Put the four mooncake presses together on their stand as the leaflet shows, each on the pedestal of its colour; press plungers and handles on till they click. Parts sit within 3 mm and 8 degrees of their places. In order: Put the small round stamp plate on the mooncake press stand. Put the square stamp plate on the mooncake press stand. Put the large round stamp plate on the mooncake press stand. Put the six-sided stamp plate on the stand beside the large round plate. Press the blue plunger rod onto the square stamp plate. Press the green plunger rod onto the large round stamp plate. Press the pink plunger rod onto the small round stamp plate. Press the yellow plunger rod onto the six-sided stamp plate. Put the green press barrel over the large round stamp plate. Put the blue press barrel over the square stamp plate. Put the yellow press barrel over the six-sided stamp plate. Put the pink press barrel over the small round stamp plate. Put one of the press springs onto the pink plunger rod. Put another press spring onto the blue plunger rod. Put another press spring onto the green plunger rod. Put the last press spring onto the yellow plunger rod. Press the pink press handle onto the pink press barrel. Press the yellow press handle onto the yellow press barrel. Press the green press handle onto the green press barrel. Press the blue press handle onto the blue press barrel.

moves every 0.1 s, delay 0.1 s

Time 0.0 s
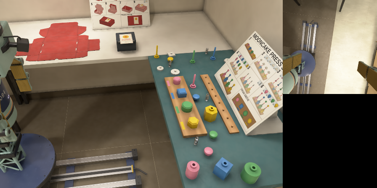C542 R416620364500600500513500401176e348459423

hold
B503500500
B512500500
B523500500
B535500500
B545500500
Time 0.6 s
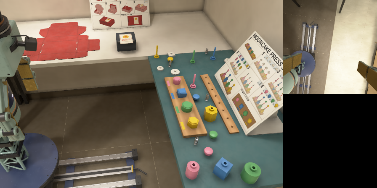C542 R422620365501600500513500401176e353459424

B552500500
B557499500
B561499500
B562500500
B560500500
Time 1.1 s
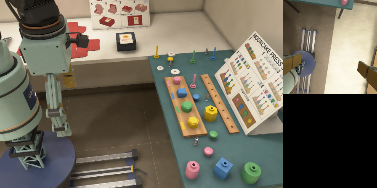C542 R452620369500600500513500401176e381459428

B556500500
B550500500
B542500500
B532500500
B521500500
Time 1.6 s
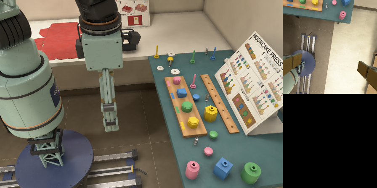C542 R477620372500600500513500401176e410459432

B510500500
hold
hold
hold
hold
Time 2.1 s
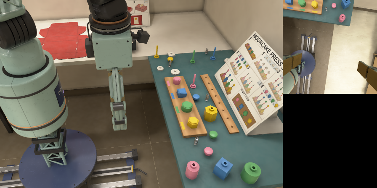C542 R482620373500600500513500401176e415459432

R502503507500500500460
R504506515500500500460
R508511526500500500460
R510514535500500500460
R513518543500500500460
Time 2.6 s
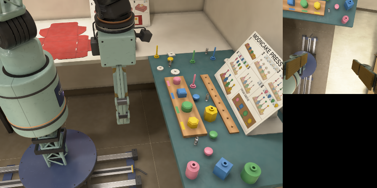C542 R485624381500600500513500401140e417459434

R514519548500500500460
R514520549501500499460
R514520550502500499460
R514520549502499499466
R514521550
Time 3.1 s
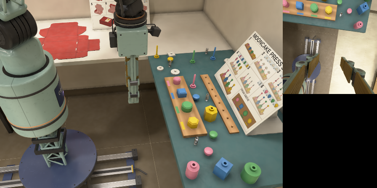C542 R492634407499600498513498401068e424459443

R514520550
R514520549
R514520549
R514520549
R515520550
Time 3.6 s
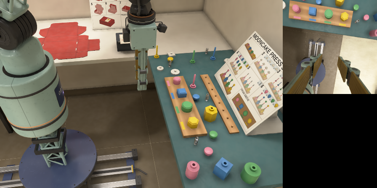C542 R499645433499600498514498401056e436462452

R515521549
R514521550
R514521550
R514520550
R515520549
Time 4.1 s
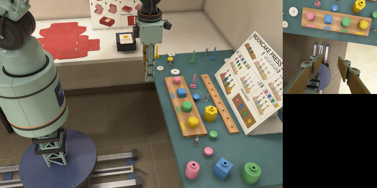C542 R507657460499600497514498401056e450468465

R515520549
R515520550
R515521550
R515521550
R515521550
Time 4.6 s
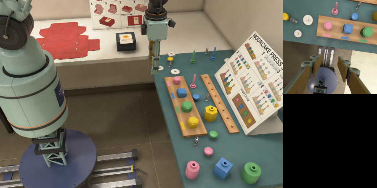C542 R514668487499600498514498401056e463476481

R514520550
R515520550
R514521549
R515522549
R514523548
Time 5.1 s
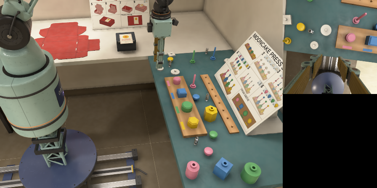C542 R521679513499600498514498401056e473486499

R512525542
R510525533
R508521521
R504515510
R502508503
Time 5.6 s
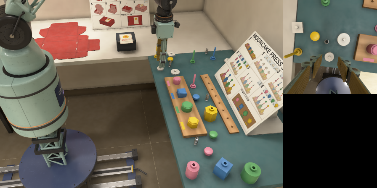C542 R526691530499600498514498401056e481498514

hold
hold
hold
R500504499
R499508498501501499500
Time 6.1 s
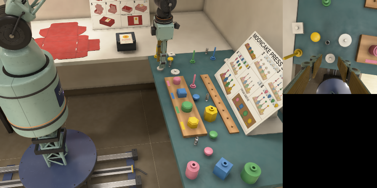C542 R527693531500600500514500401056e483500515

R499513499
R499514499
R499513500
R499509499
R500504500
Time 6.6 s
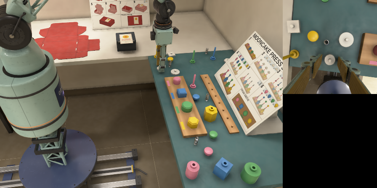C542 R526699531500600500513500401056e486504515

hold
hold
R500500500500500500472
hold
hold
hold
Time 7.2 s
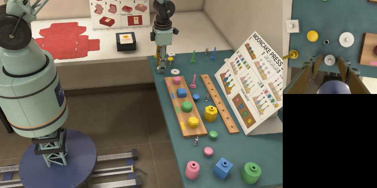C542 R526700531500600501513501401051e487505515

hold
hold
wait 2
R500494500
R501487498
R504480493
